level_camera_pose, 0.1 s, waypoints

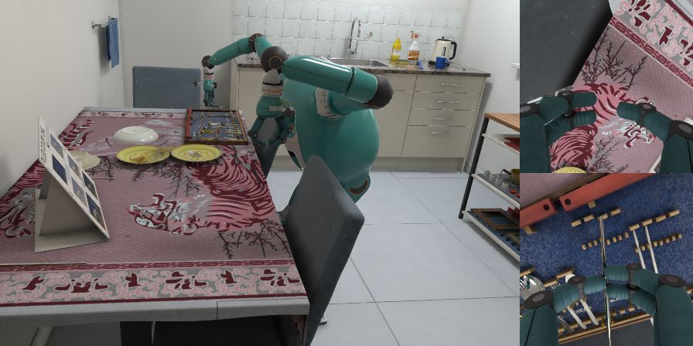R -243 601 2352, 1 100 2, 18 -2 98, 0, tips 0 -9 129, 12 6 131, -12 7 130. L 47 401 1161, 0 100 0, -79 0 -62, 21, tips 0 20 130, 12 -18 130, -12 -18 130. Base. Camera 690, 2 38 92, 100 -6 0
R439650838501600502518498598000t500500500i500500500m500500500 L512600540500600500421500438021t500500500i500500500m500500500 B500500500

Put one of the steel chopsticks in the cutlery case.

R442654847500600502509499600000t500503499i500498499m500497498 L512600540500600500421500438022t500501500i500500501m500500501
